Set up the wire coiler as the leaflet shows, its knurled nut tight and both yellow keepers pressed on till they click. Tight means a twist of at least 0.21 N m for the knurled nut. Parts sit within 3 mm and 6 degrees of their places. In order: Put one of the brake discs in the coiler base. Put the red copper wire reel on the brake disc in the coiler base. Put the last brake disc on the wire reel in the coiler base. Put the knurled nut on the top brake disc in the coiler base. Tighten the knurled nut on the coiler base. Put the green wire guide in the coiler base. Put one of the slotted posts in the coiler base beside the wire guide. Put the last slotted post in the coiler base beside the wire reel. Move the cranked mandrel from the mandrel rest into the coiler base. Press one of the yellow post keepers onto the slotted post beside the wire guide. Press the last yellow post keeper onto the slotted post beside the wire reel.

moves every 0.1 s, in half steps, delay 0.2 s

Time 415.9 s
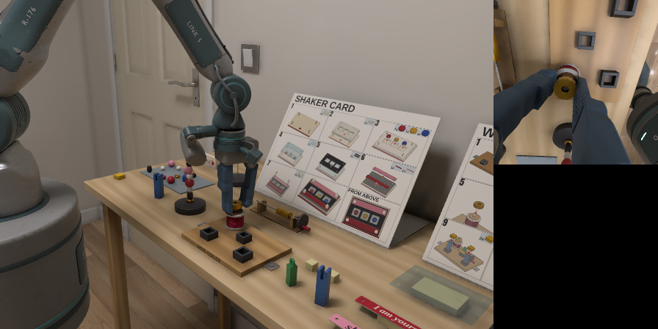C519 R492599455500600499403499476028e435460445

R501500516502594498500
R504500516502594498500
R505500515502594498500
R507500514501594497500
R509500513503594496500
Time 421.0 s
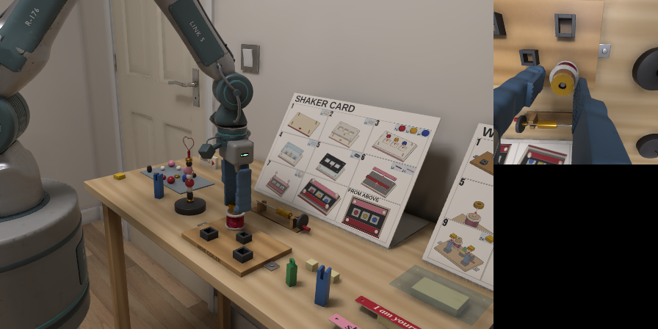C519 R493599460500600500437500578043e435460447

R491498482498378501500
R495496480500378500500
R500496482500378500500
R504496480498378500500
R508498481498378500500
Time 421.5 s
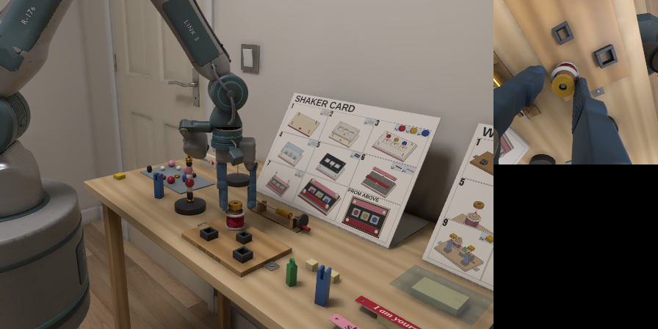C519 R491599455500600501402500480043e434459445

R511498485498378499500
R513498490498382499500
R512496495498396501500
R510498502498416501500
R506502504500450500500
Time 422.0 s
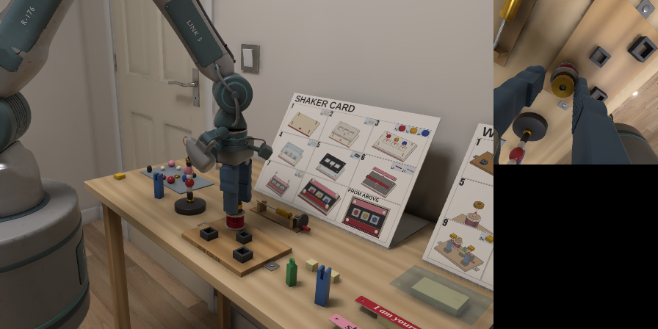C519 R495598452500600500468500405043e436460443

R501506504500482498460
R500502502500498498460
R498500502500500500460
R498498502500500500460
hold
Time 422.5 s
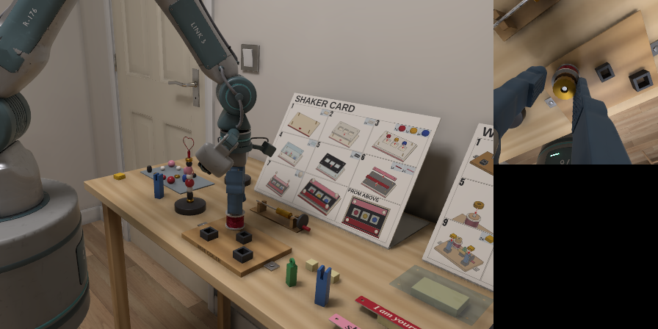C519 R496599452500600500491500400029e437461444

hold
R498498500500506500500
R494498503500532500500
R490498503502564500500
R487500506502594500500
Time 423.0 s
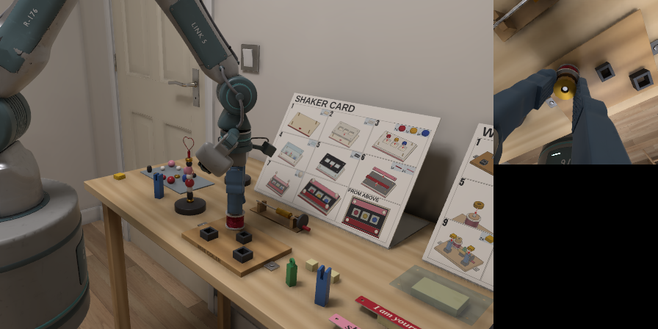C519 R495599453500600499482499402029e437460444

R486500509502612499500
R489500513502620499500
R492500515502622499500
R495500516501624498500
R498500519503622499500
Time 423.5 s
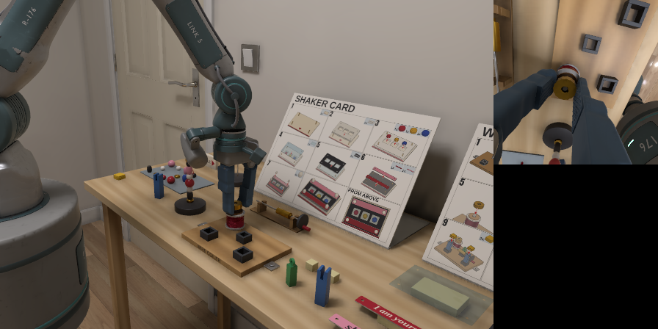C519 R492599455499600499405499469029e436460445

R502500519502622498500
R506500518502622498500
R510500516503622497500
R511500514503622496500
R516500510502622496500
